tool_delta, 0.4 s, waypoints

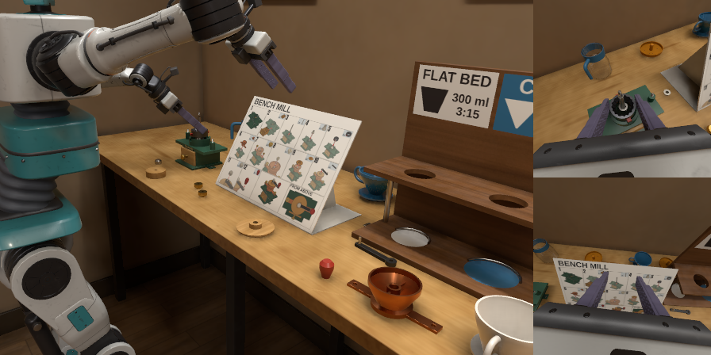R 42 158 1135, 57 71 42, 59 0 -81, 64. L -224 362 1480, 66 70 27, 38 -1 -92, 58. Base. Camera 492, 1 34 94, 100 -3 0

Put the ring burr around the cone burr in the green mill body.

R500500500 L498500504499500501490 B500500500
